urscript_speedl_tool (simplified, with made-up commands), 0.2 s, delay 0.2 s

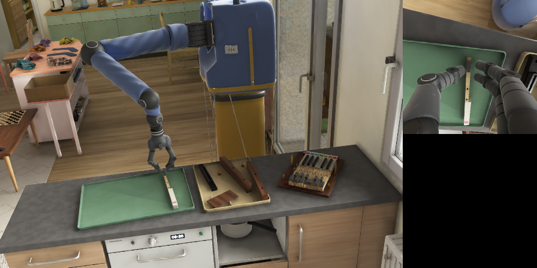R -270 1066 1770, 4 100 1, 97 -4 24, 19, tips 0 -21 176, 15 20 178, -15 20 178. Base. Camera 1131, -4 45 89, 100 8 0

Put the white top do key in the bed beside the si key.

speedl(in_tool([0.004, -0.001, 0.061, 0.00, 0.00, 0.00]), a=5)
rq_move(224)
set_thumb([0.000, 0.000, 0.000])
set_index([0.000, 0.000, 0.000])
set_middle([0.000, 0.000, 0.000])
set_base([0.000, 0.000, 0.00])
